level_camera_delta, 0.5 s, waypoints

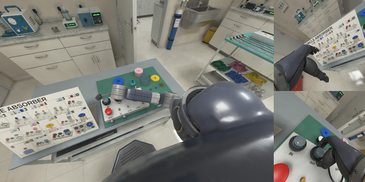R -135 556 351, 0 100 0, -31 0 95, 46, tips 3 16 123, 25 77 125, 6 76 125, -10 41 58, -21 41 52. L -464 321 -12, 0 100 0, 50 0 -86, 96, tips 15 12 123, 21 -106 124, 4 -106 125, -13 -107 122, -28 -104 102. Base. Head -30 54. Camera 629, 0 81 59, 100 0 0

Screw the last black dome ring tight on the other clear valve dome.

R500499499500484500486t524531493i496483497m499487497r499503498l500501499 L501499500 B500500500
